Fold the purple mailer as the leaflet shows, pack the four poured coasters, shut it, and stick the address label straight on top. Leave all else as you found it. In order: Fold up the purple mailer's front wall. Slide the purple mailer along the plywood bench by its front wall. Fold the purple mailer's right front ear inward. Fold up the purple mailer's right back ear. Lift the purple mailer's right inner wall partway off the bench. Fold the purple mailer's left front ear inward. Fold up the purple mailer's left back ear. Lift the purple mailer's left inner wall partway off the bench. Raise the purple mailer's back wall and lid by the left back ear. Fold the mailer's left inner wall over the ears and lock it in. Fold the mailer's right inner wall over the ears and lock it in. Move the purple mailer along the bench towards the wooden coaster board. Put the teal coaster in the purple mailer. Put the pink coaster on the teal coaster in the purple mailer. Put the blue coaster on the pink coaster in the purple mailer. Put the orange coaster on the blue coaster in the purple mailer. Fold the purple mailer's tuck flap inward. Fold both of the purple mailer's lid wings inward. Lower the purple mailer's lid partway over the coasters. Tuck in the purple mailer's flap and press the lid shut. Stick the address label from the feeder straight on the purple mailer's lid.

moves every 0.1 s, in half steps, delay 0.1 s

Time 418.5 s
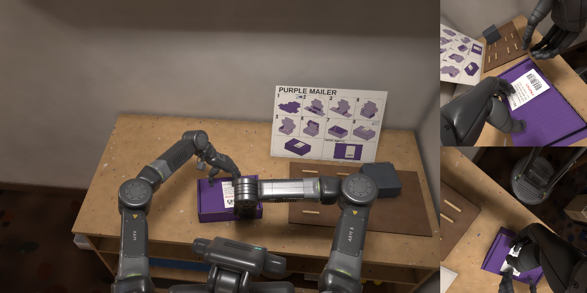C550 R509773414513561578489579440014t515532624i521562625m504561625r487562622l473564609e576718381 L483785440489598483401489497066t515493625i521413625m504412625r488412622l473411609e422723389

R545478515476526508500
R547482516477528509500
R550484515480530509500
R550486515480530509500 Lm498491502
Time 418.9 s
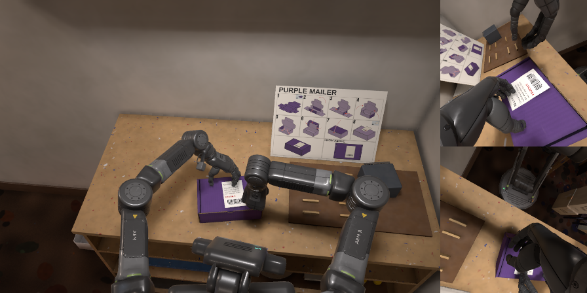C550 R519769417522575563472566431014t515532624i521562625m504561625r487562622l473564609e582718379 L484785440489598483401489497066t515493625i521413625m504412625r488412622l473411609e422723388

R550486515479532510500
R550486515479532510500e523500486
R550486515481530511500e524496485
R551486516482530510500
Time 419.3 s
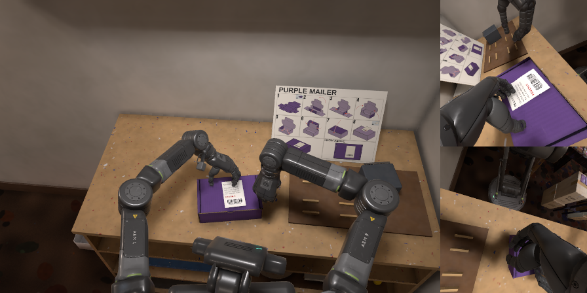C550 R530766419528585544450552431014t515532624i521562625m504561625r487562622l473564609e589718375 L484785440490598483401489497066t515493625i521413625m504412625r488412622l473411609e422723389

R551484516480530509500
R539488513483524508500 Lm499491502
R519494507
hold
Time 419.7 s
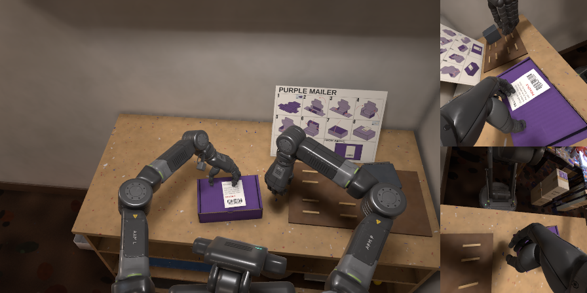C550 R538764421529591530437542434014t515532624i521562625m504561625r487562622l473564609e591718373 L484785440489598483401489497066t515493625i521413625m504413625r488412622l473411609e422723389

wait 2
Lm498491502
hold
R498500503
hold
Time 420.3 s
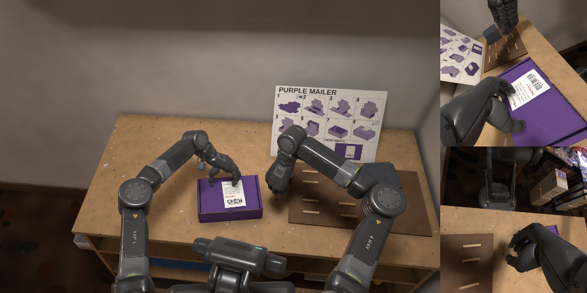C550 R538764421529591530437542434014t515532624i521562625m504561625r487562622l473564609e591718373 L484785440489598483401489497066t515493625i521413625m504412625r488412622l473411609e422723389

Lm497491502
hold
hold
L497516493498494506500
L501510487502482508500
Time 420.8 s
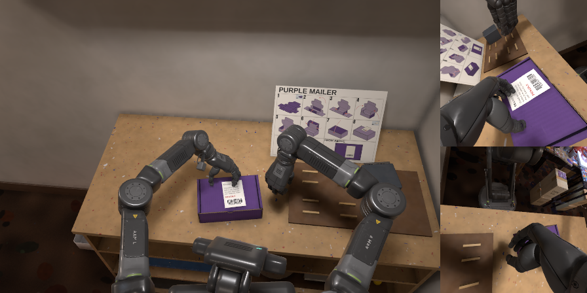C550 R538765421529591530437542434014t515532624i521562625m504561625r487562622l473564609e591718373 L484785440489598483401489497066t515493625i521413625m504413625r488412622l473411609e422723389

L503508481505472508500m498491501
L505506477507468507500
L508504477506468506500
L510504473506468506500m500492501
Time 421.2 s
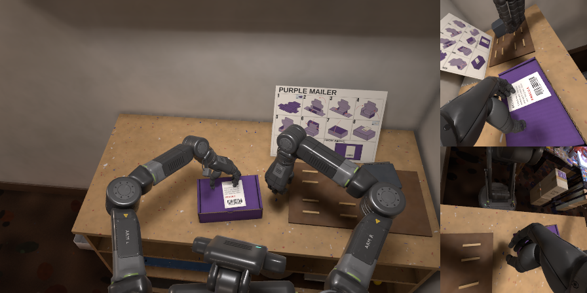C550 R538765422529591530437542434014t515532624i521562625m504561625r487562622l473564609e591718373 L485785438490598486403487478066t515493625i521413625m502411626r488412622l473411609e415719387

L512502474507468504500
L512502474507468504500m501495501
R499498497 L510504473505476503500m502497501
L507506464m502499500
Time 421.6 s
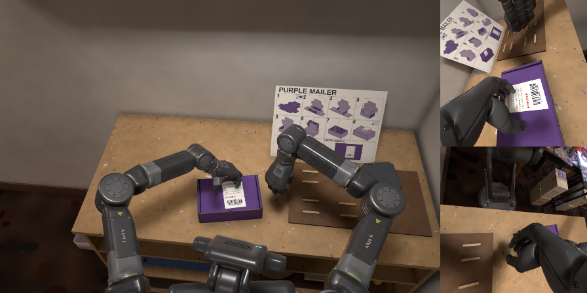C550 R538765422529591530437542434014t515532624i521562625m504561625r487562622l473564609e591718373 L487785433491599489412487455069t515493625i521413625m502406626r488412622l473411609e411709385

L502506456499496502500m503501500
L499506454m503503500
L499506454m502504500
L500506455m501505500
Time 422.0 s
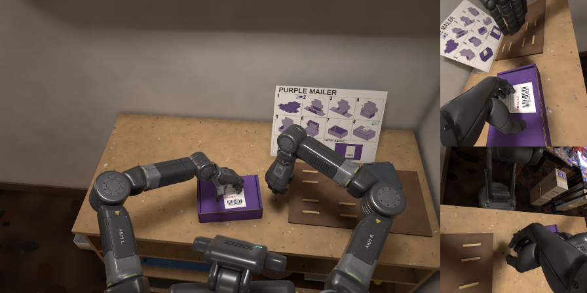C550 R538765422529591530437542434014t515532624i521562625m504561625r487562622l473564609e591718373 L488785426491599490413487453068t515494625i521413625m504407626r488412622l473411609e409706383

L500506455m500505500
L499506454
L491506463m500503500
L476506478
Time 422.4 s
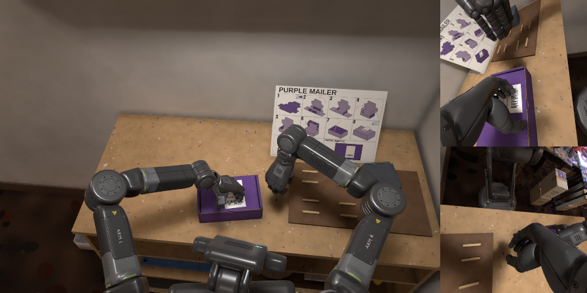C550 R538765422529591530437542434014t515532624i521562625m504561625r487562622l473564609e591718373 L488786418491599490413487453066t515494625i521413625m504412625r488412622l473411609e408702382

L464506489
L458506494
L465506506
L479506522m499501501
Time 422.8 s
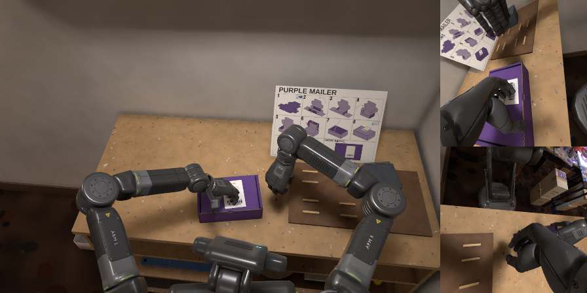C550 R538765421529591530437542434014t515532624i521562625m504561625r487562622l473564609e591718373 L483786417491599490412487453065t515494625i521413625m505413625r488412622l473411609e403702380

L489506536m499500501
L493506543m498498501
L495506544
L495506544m498494501
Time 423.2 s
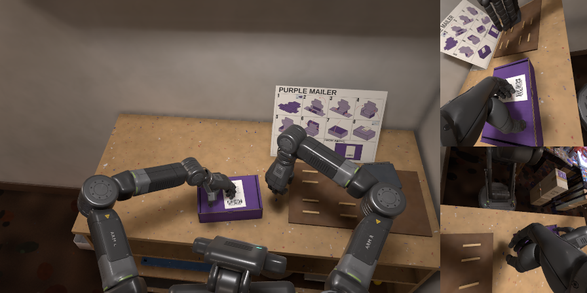C550 R538765422529591530437542434014t515532624i521562625m504561625r487562622l473564609e591718373 L481786424491599489412487454063t515494625i521413625m505418624r488412622l473411609e402706381

L495506544m498493502
L493506543m499492502
L493506543m499491502
L493506543m499490502
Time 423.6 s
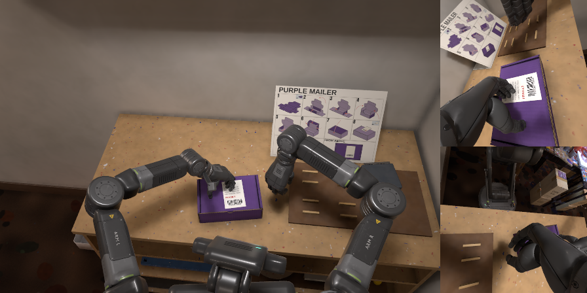C550 R538765421529591530437542434014t515532624i521562625m504561625r487562622l473564609e591718373 L481786433491599489412487454063t515493625i521413625m504417624r488412622l473411609e404710383

L494506534m499489502
L495508518m499489502
Lm499489502
hold
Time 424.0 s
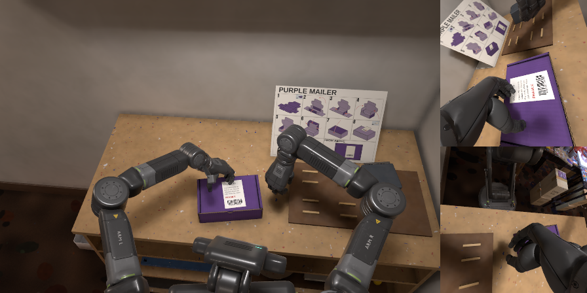C550 R538765421529591530437542434014t515532624i521562625m504561625r487562622l473564609e591718373 L481785438491599490412487453064t515493625i521413625m504415625r488412622l473411609e407714384

Lm498489502
L498506499m498488501
L498484499
L492458497499498502500
L468440494504496498500m500497500e467462481
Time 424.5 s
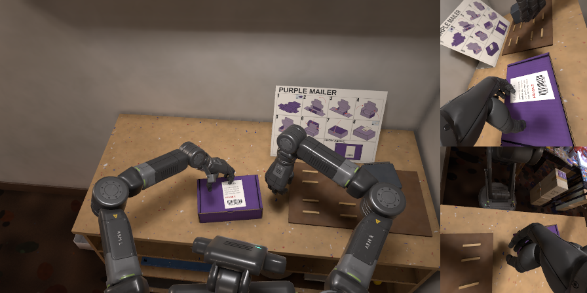C550 R538765422529591530437542434014t515532624i521562625m504561625r487562622l473564609e591719373 L481784439491599489413487453070t515493625i521413625m503405626r488412622l473411609e407713384

L440434490510494495500m501507500
L418436487513492491500m501509499
L408446484513492491500m501507499
L404460479510492492500e414490442
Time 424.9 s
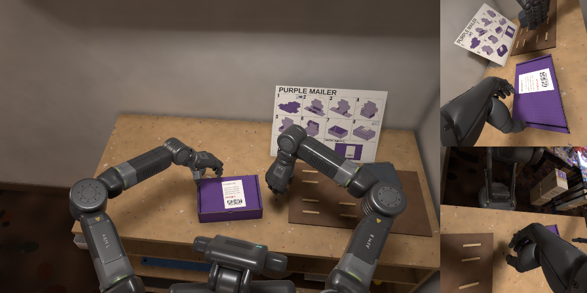C550 R538765421529591530437542434014t515532624i521562625m504561625r487562622l473564609e591718373 L469771437495600496414494449066t515494625i521413625m503411625r488412622l473411609e396706378

L402470470507492493500e415496436
L402478463505492492500e415506429
L402476463507492490500e418512424
L401480462504492491500e423520420
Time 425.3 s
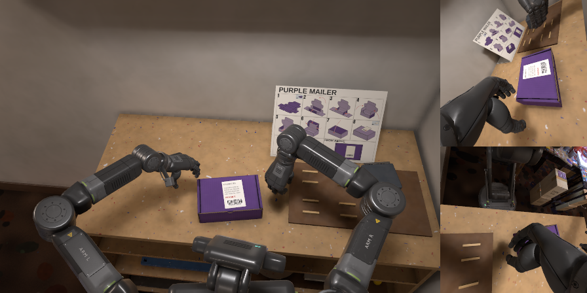C550 R538764422529591530437542434014t515532624i521562625m504561625r487562622l473564609e591718373 L447765431502600502418503443066t515494625i521413625m504413625r488412622l473411609e373706361

L409482465504494491500e436524425
L443488478
L478492490
L499498497499500502500
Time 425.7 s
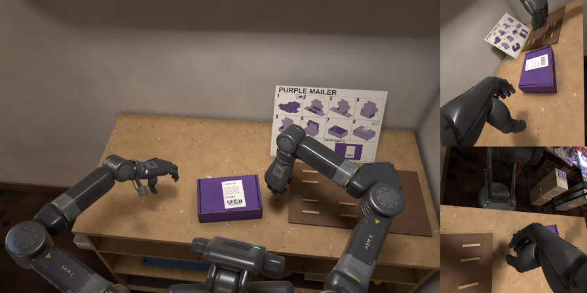C550 R538764421529591530437542434014t515532624i521562625m504561625r487562622l473564609e591718373 L434763427507600504420508441066t515494625i521413625m504413625r488412622l473411609e364709350

hold
hold
hold
hold
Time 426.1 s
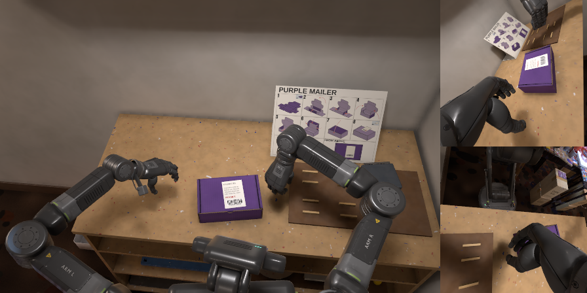C550 R538765422529591530437542434014t515532624i521562625m504561625r487562622l473564609e591718373 L434763427506600504420507441066t515494625i521413625m504413625r488412622l473411609e364709350

hold
hold
hold
hold
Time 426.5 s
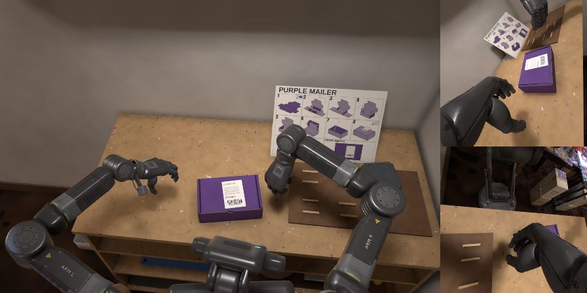C550 R538765422529591530437542434014t515532624i521562625m504561625r487562622l473564609e591718373 L434763427506600504420507441066t515494625i521413625m504413625r488412622l473411609e364709350

hold
hold
hold
hold
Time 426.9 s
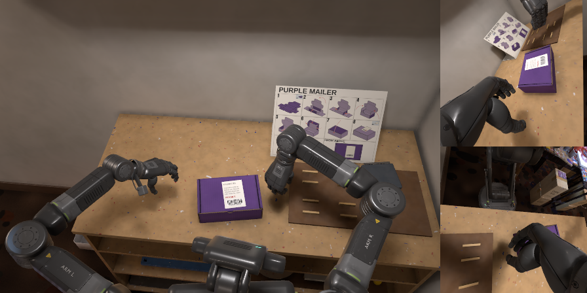C550 R538765422529591530437542434014t515532624i521562625m504561625r487562622l473564609e591718373 L434763427506600504420507441066t515494625i521413625m504413625r488412622l473411609e364709350

done
